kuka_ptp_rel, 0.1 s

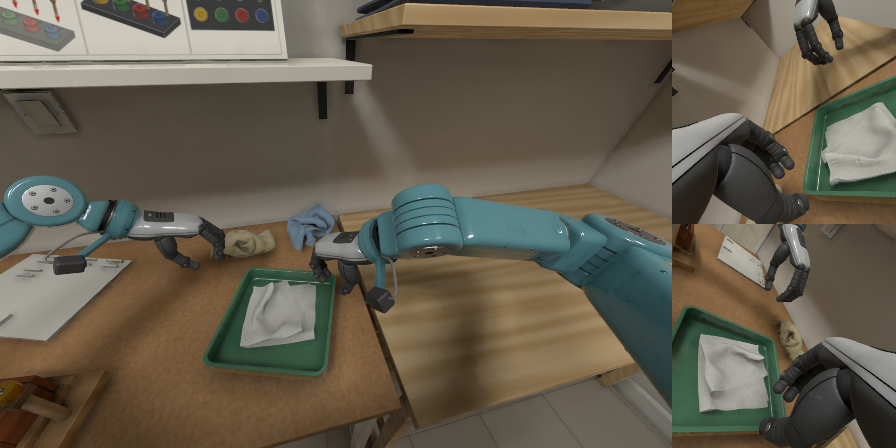R joints 88 42 -70 133 57 -76 47, 459 -67 158, 6 5 -100, 76 65 8, 30, tips 15 24 124, 21 68 125, 4 70 125. L joints 90 52 -70 94 108 -59 -36, 571 178 158, 6 -16 -99, -34 92 -17, 30, tips 15 -24 124, 21 -69 125, 4 -69 125. Torso joints 193. Base. Head -12 38. Camera 203 -18 498, 77 -16 -62, -21 -98 0

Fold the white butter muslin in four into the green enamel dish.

R: GRIP(29.7)
L: PTP_REL {A1 0.19, A2 -0.95, A3 -0.18, A4 -0.33, A5 -0.31, A6 -0.48, A7 -0.34}
L: GRIP(47.9)
L: SET_thumb({thumb_x 0.0, thumb_y 6.0, thumb_z 0.0})
L: SET_index({index_x 0.0, index_y -6.0, index_z 0.0})
L: SET_middle({middle_x 0.0, middle_y -6.0, middle_z 0.0})
